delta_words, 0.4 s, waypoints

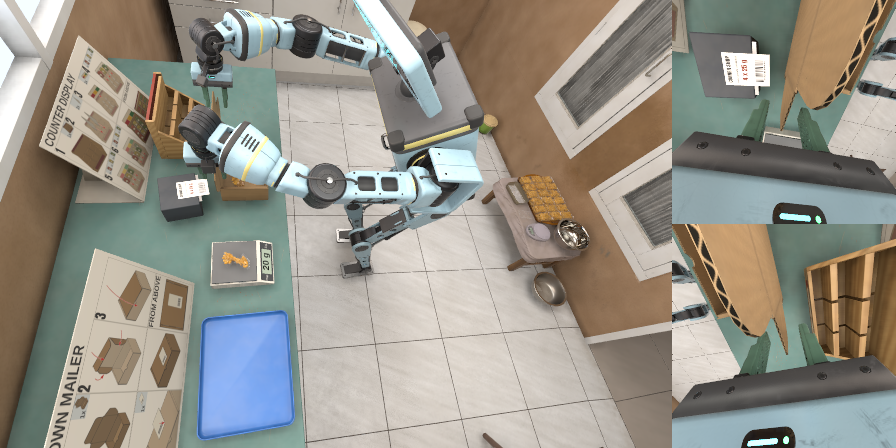R -239 798 835, 1 100 -8, -99 0 -14, 41. L -200 800 559, -1 100 10, 99 -1 14, 41. Base. Camera 987, 16 87 47, 98 -18 0

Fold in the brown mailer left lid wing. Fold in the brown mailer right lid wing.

R down 4 close 5 L down 3 tipaway 0 close 5
